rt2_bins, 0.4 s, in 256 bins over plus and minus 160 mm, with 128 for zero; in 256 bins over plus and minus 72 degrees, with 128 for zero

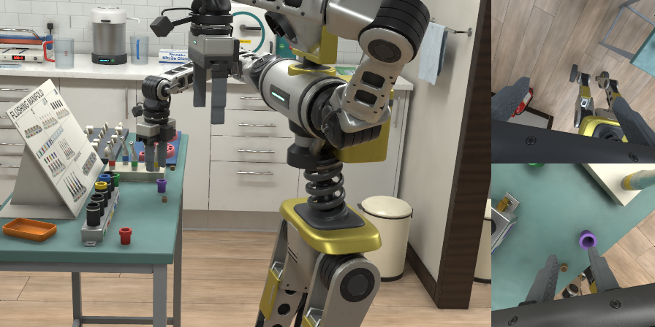R 313 -366 84, 0 0 -100, -75 -66 0, 39. L 338 272 389, 0 0 -100, 0 -100 0, 110. Base. Camera 595 1270 626, -30 -91 -30, -95 30 5

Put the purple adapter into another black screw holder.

0 115 118 109 128 128 128 164 128 128 128 128 128 128 0 128 128 128
